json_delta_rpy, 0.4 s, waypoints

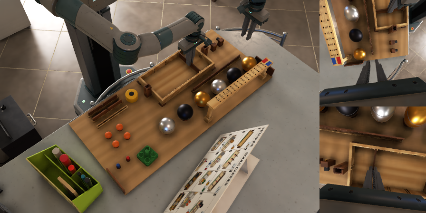R 520 177 946, 1 0 -100, -1 -100 0, 4. L 646 405 1073, 0 0 -100, -100 1 0, 20. Base. Camera 1197 -598 2181, -40 34 -85, 65 76 0

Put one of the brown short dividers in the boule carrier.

{"right": {"position": {"x": -0.3, "y": -0.7, "z": -3.1}, "rotation": {"roll": -0.1, "pitch": -0.2, "yaw": 0.0}, "grip": 0.00}, "left": {"position": {"x": 0.1, "y": 0.3, "z": -0.2}}, "base": {"forward": -0.1, "left": -0.9, "turn_left": 0.0}}
